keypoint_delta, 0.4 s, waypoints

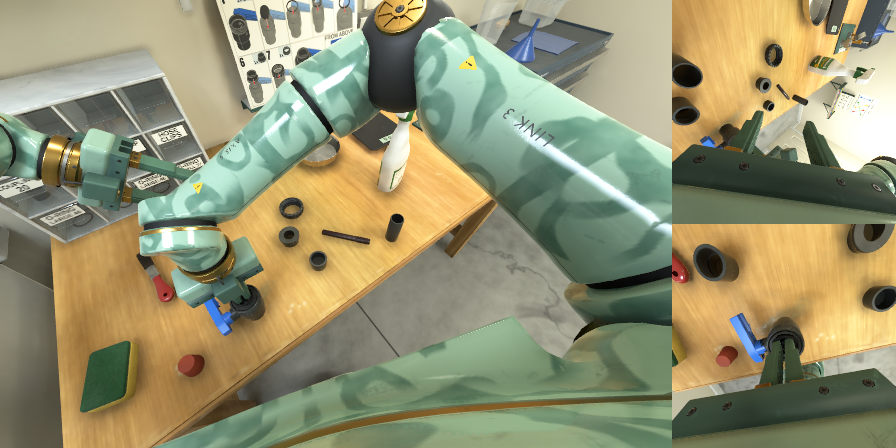R -174 437 156, 0 100 -1, 83 1 55, 5. L -267 310 295, 75 62 23, 58 -79 22, 56. Base. Head -17 54. Camera 532, 0 81 58, 100 0 0

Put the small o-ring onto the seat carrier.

R501504498502499505494499500 L501499500499503499498502499 B500500500
